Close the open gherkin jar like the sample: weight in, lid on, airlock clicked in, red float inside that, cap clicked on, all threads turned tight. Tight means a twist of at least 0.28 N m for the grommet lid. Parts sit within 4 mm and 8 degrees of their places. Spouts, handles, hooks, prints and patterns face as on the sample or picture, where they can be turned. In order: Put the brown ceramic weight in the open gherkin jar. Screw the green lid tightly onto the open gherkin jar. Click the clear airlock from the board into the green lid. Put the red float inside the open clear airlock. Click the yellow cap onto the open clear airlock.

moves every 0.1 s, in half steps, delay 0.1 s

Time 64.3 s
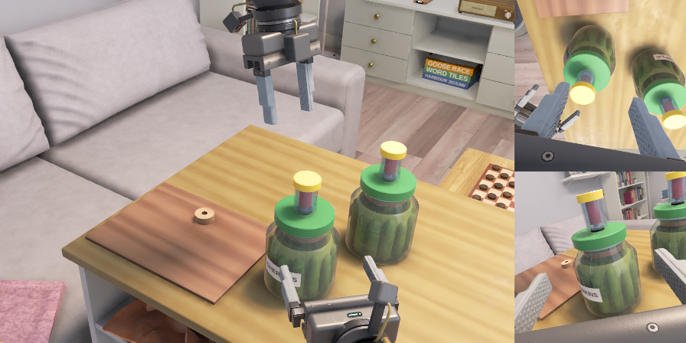C531 R530634409480500598598499520110e542600287 L517598452515597482576500565064e444519457

hold
hold
hold
hold
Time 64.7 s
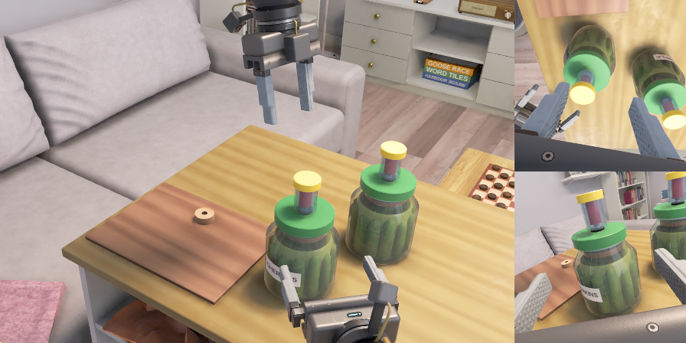C531 R530634409480500598598499520110e542600287 L517598452515597482576500565064e444519457

done
